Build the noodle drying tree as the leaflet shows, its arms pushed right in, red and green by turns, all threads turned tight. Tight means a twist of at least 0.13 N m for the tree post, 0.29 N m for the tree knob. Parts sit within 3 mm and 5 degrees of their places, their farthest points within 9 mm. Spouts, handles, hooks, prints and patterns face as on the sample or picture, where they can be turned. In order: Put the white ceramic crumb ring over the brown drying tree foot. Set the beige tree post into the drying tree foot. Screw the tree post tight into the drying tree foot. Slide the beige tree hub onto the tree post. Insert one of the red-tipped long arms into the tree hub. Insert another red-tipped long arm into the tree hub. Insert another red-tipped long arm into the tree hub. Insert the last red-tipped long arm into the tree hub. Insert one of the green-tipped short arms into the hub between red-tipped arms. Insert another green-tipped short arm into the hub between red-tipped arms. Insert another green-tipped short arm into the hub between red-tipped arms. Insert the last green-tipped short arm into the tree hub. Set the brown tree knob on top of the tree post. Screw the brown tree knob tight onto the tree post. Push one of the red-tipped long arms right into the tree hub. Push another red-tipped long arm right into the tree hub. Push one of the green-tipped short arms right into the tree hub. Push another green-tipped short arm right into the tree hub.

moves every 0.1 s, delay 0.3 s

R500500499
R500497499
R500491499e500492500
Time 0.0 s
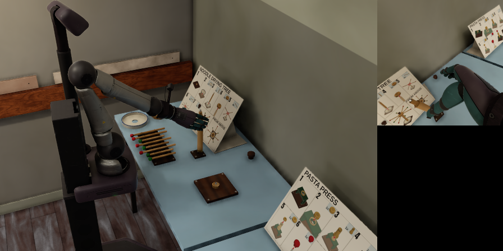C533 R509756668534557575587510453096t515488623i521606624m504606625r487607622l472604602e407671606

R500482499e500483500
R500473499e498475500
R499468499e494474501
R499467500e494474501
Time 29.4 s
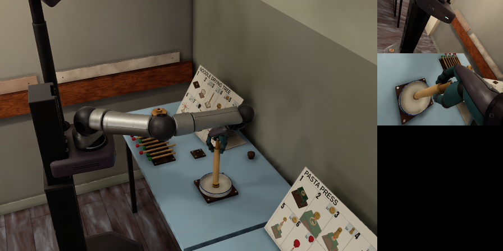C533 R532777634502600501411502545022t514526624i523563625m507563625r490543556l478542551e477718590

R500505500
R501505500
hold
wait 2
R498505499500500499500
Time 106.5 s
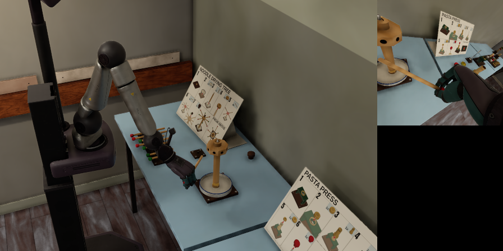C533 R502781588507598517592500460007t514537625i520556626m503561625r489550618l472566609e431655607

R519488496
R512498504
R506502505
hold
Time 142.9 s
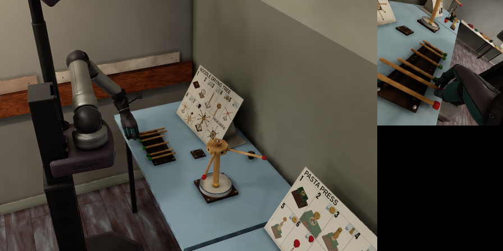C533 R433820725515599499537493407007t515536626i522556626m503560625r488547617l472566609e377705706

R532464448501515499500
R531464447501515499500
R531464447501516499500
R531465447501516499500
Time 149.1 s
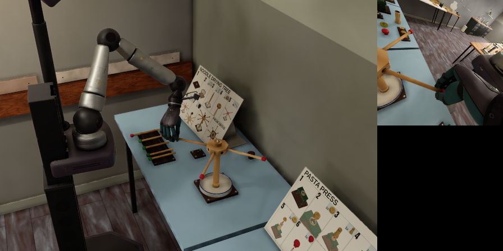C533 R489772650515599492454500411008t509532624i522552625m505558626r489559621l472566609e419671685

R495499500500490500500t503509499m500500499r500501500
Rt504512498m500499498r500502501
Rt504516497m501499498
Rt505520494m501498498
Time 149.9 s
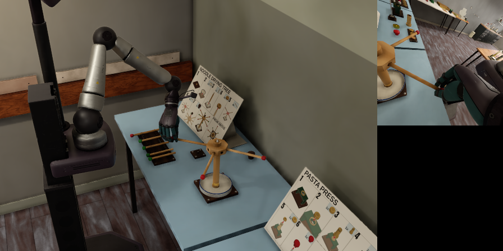C533 R488772650516599494466500406007t514537626i522557627m504562625r489561622l472566609e415669683

R494499478500488500500
R493499469501483500500
R493499464501479500500
R495500461500478500500
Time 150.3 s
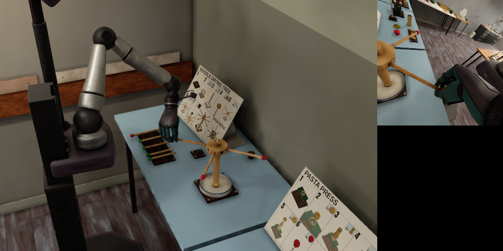C533 R487772649516599494468500405008t514536626i522556626m504561625r489562622l472566609e415668683

R497500460500477500500
R500500460500477500500
R502499461500477499500
R505499461500477499500
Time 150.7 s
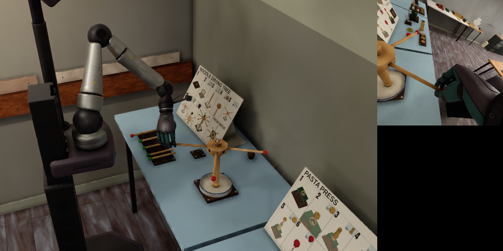C533 R485772636517599499493500400007t513536626i522556626m504561625r489562622l472566609e411662675

R507500462500478499500
R510500462500478500500
R512500463499478500500
R515499464499477500500
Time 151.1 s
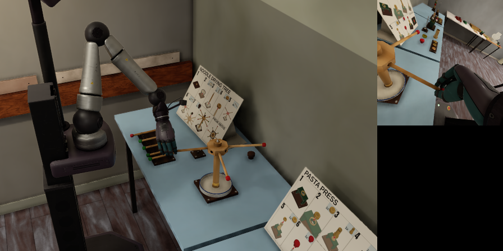C533 R486772625517599503517500402007t513536626i522556626m504561625r489562622l472566609e411658670

R517499465499477500500
R519500466500477500500
R521500467500478499500
R521500471500479499500
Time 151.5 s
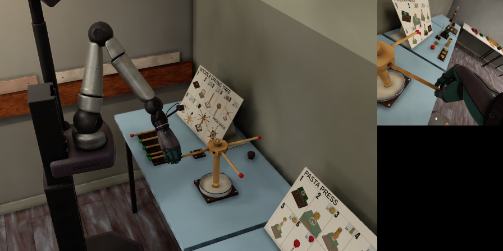C533 R491772612515599508546500411007t513536626i522556626m504561625r489562622l472566609e419655659

R521499474500481499500
R522499477500482500500e513495449
R523498478500482500500e511498450
R523498479500482499500e512501455
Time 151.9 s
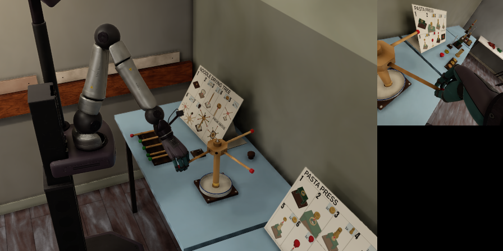C533 R497772602513599511565500424007t513536626i522556626m504561625r489562622l472566609e426653647

R526498480500481499500e516505464
R529499480500479499500e522509474
R529500482500479500500e526512482
R526500484500481501500e525512487
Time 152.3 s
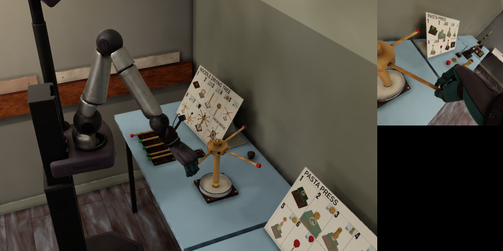C533 R506772594510599514582500442007t513536626i522556626m504561625r489562622l472566609e431652627

R517499490500488500500
R508499494500494500500
hold
hold
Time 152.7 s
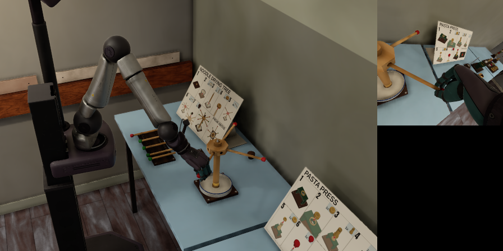C533 R516772589506599516593500463007t513536626i522556626m504561625r489562622l472566609e440656622

hold
Rt499494500i500504500m500506500r499506500
Rt500489499i500506500m500506499r499506499
Rt501490499i499506500m501506499r499506499
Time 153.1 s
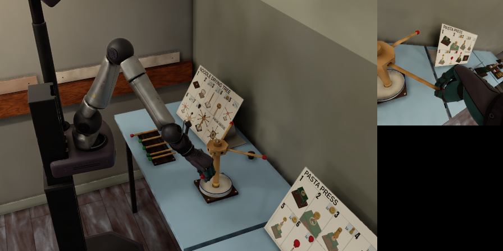C533 R517772588506598516594500466007t514536626i522556626m504561625r489562622l472566609e440656622

Rt500488499i499506500m500507499r500507500
Rt499491499i500506500m500507501
Rt498496500i500506500
Rt499500500i500506500
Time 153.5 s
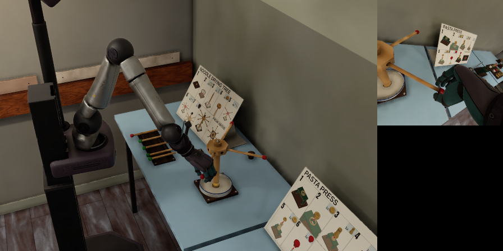C533 R517772588506599516594500466022t514527625i521561626m505567624r488568621l472566609e440656622

Ri500505499
Rt500502500
hold
hold
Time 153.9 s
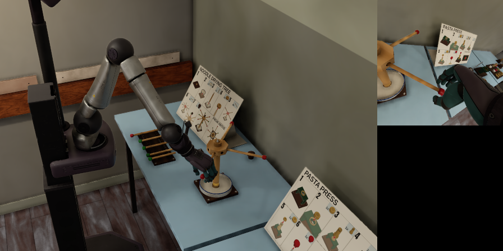C533 R517772588506599516594500466034t513521624i521569626m504573625r488573622l472566609e440656622

hold
hold
hold
R499499501
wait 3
R496488497t502506500i500495500m500495500r500495500
R492478497
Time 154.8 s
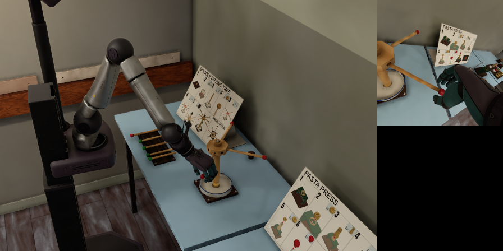C533 R517772588506599516594500466034t513523624i521571625m504573625r488573622l472566609e440656622

R483475512500503500500t502506500m500495500r500495500
R473480533500506500500i500496500m500495500r500495500
R467490551499509500500t501502500i500499500m500499500
R465497556499510499500t501511497i499494499m500497499
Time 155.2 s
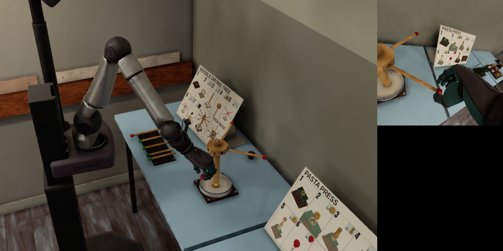C533 R515767588506599516594500465024t514528624i521566625m504568625r488568622l472566609e435654624

R469503550499508500500t501504499i500498500m500499500
R474506540499507500500t501509497i500495498m500497499
R479508534499506500500t500497501i500501500m499500500e484498519
R480509533500505500500t499494502i500502501m500499501e488500523
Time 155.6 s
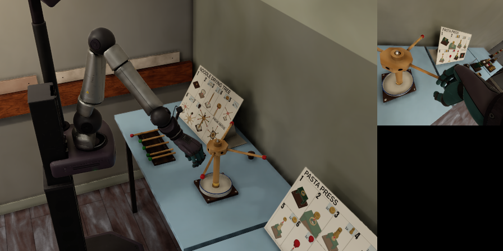C533 R504764606508599514589499455013t515536623i521562625m504565625r488564622l472566609e420649631

R480510533500505500500t499493502e489501525
R480511534500505500500m500499500e490501523
R478512537500506500500
R474516543499507500500
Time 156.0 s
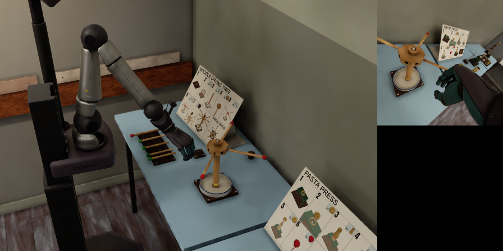C533 R497767617509599513586499449017t515531624i521563626m504564626r488564622l472566609e414648638

R470519549499508500500
R467522554499508500500
R467524555499508500500
R466524555499508500500
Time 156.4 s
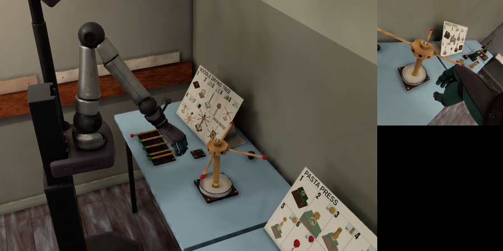C533 R489772631511599511582498442018t515530624i521563626m504563625r488564622l472566609e411649643

R466525555500509500500
R466524555500509500500e496515543
R467524554500509501500
R467524555500509501500
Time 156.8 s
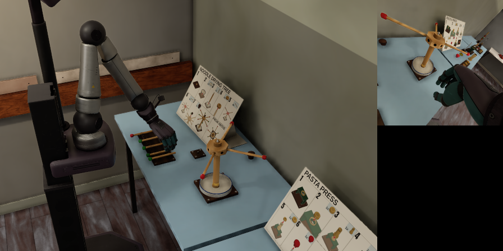C533 R478780651512599509575496435018t515530624i521563626m504563625r488564622l472566609e411651655

R467524555500509501500
R466523555499509500500
R466522555499509500500
R466522555499509500500
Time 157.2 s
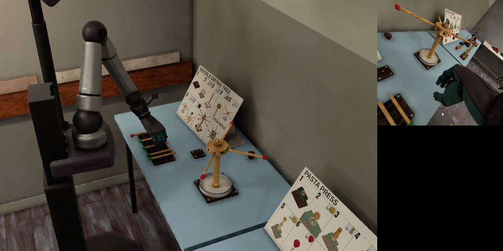C533 R467788670513599507568496427018t515530624i521563626m504563625r488564622l472566609e409658669

R466522556500509501500
R466521556500509501500
R466520556500509500500
R466520556500509500500e482532533
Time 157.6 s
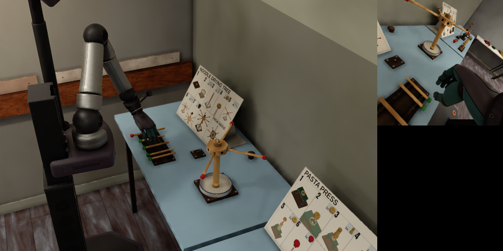C533 R457795686514599504560494420018t515530624i521563626m504563625r488564622l472566609e407664679

R467520556500509500500e474536533
R467520556500509500500e475538531
R467519556500509500500e480540529
R467520555500509500500e485542528
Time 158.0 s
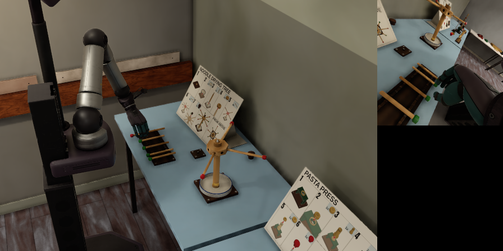C533 R445802706515599502551494414018t515530624i521563626m504563625r488564622l472566609e404673690

R469521551500508500500e487543526
R477524537500506500500e487539521
R487524521e487533516
R495517508e490521509
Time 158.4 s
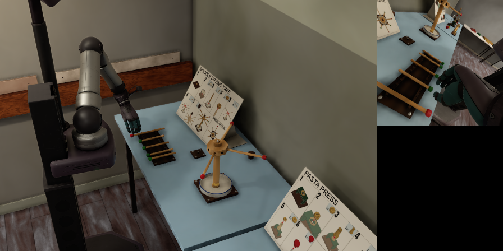C533 R434809725515599500541493409018t515530624i521563626m504563625r488564622l472566609e396687701

Re494510504
hold
hold
hold
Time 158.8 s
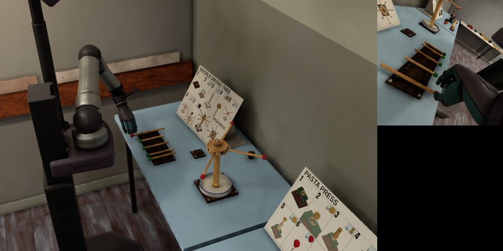C533 R429817733515599498538493408018t515530624i521563626m504563625r488564622l472566609e392699707

hold
hold
R501499499
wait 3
R500501498
R500508498
